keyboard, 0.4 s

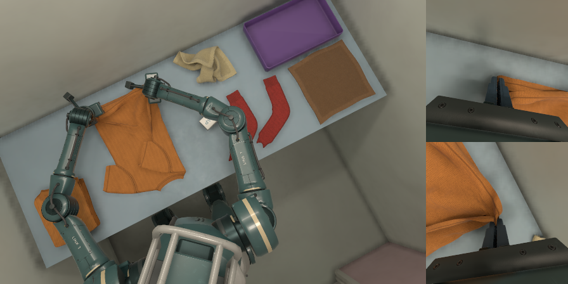R -234 1218 383, -17 94 30, -10 -32 94, 3. L -478 1224 288, -18 93 33, 89 1 45, 4. Base. Camera 2061, 0 99 13, 100 0 0

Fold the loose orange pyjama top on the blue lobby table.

R> d4 L> a3 w1
